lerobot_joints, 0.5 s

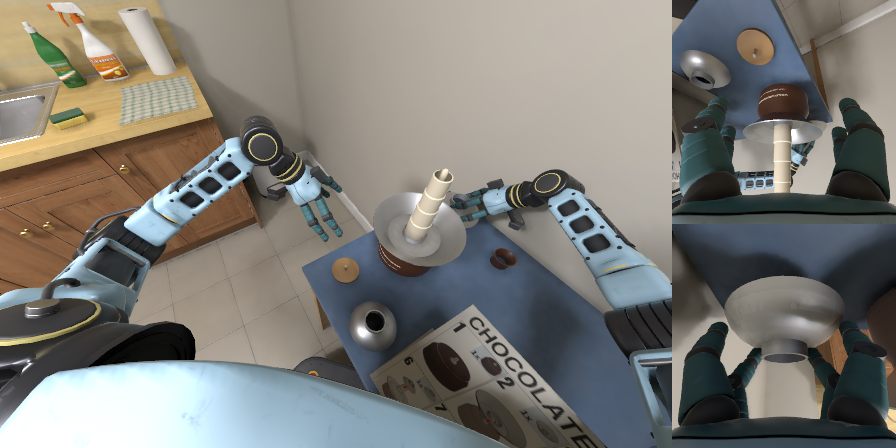R joints 58 36 -53 54 87 -60 -138, 667 -250 846, 38 46 -80, -77 64 0, 112, tips 18 -66 131, 19 66 131, -19 34 136, -19 -33 137. L joints 40 47 -35 117 80 -86 -114, 452 117 957, 13 -51 -85, 97 25 0, 112, tips 18 66 131, 19 -66 131, -19 -66 131, -19 66 131. Torso joints 676. Base. Camera 126 19 1367, 57 15 -80, 26 -97 0
{"right_j1.pos": 57.8, "right_j2.pos": 36.3, "right_j3.pos": -53.4, "right_j4.pos": 53.9, "right_j5.pos": 86.7, "right_j6.pos": -60.1, "right_j7.pos": -138.4, "right_grip.pos": 100, "right_thumb_x.pos": 18.4, "right_thumb_y.pos": -66.3, "right_thumb_z.pos": 131.1, "right_index_x.pos": 18.6, "right_index_y.pos": 65.8, "right_index_z.pos": 131.1, "right_middle_x.pos": -18.6, "right_middle_y.pos": 34.0, "right_middle_z.pos": 136.1, "right_ring_x.pos": -18.6, "right_ring_y.pos": -32.8, "right_ring_z.pos": 136.6, "left_j1.pos": 40.4, "left_j2.pos": 47.1, "left_j3.pos": -35.5, "left_j4.pos": 117.3, "left_j5.pos": 79.7, "left_j6.pos": -85.7, "left_j7.pos": -113.9, "left_grip.pos": 100, "left_thumb_x.pos": 18.3, "left_thumb_y.pos": 65.6, "left_thumb_z.pos": 131.2, "left_index_x.pos": 18.6, "left_index_y.pos": -65.7, "left_index_z.pos": 131.2, "left_middle_x.pos": -18.6, "left_middle_y.pos": -65.8, "left_middle_z.pos": 131.0, "left_ring_x.pos": -18.6, "left_ring_y.pos": 65.9, "left_ring_z.pos": 131.2, "t1.pos": 676.1, "forward.pos": 0.0, "left.pos": 0.0, "turn_left.pos": 0.0}

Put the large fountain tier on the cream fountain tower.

{"right_j1.pos": 67.1, "right_j2.pos": 41.5, "right_j3.pos": -53.6, "right_j4.pos": 62.9, "right_j5.pos": 89.5, "right_j6.pos": -71.3, "right_j7.pos": -132.5, "right_grip.pos": 100, "right_thumb_x.pos": 18.1, "right_thumb_y.pos": -66.1, "right_thumb_z.pos": 131.1, "right_index_x.pos": 18.6, "right_index_y.pos": 66.1, "right_index_z.pos": 131.4, "right_middle_x.pos": -18.6, "right_middle_y.pos": 14.0, "right_middle_z.pos": 133.1, "right_ring_x.pos": -18.6, "right_ring_y.pos": -12.9, "right_ring_z.pos": 133.6, "left_j1.pos": 40.5, "left_j2.pos": 47.1, "left_j3.pos": -35.5, "left_j4.pos": 117.4, "left_j5.pos": 79.7, "left_j6.pos": -85.7, "left_j7.pos": -113.9, "left_grip.pos": 100, "left_thumb_x.pos": 18.4, "left_thumb_y.pos": 65.7, "left_thumb_z.pos": 131.4, "left_index_x.pos": 18.6, "left_index_y.pos": -66.1, "left_index_z.pos": 131.3, "left_middle_x.pos": -18.6, "left_middle_y.pos": -66.2, "left_middle_z.pos": 131.2, "left_ring_x.pos": -18.6, "left_ring_y.pos": 66.3, "left_ring_z.pos": 131.3, "t1.pos": 676.0, "forward.pos": 0.1, "left.pos": -0.1, "turn_left.pos": 0.0}
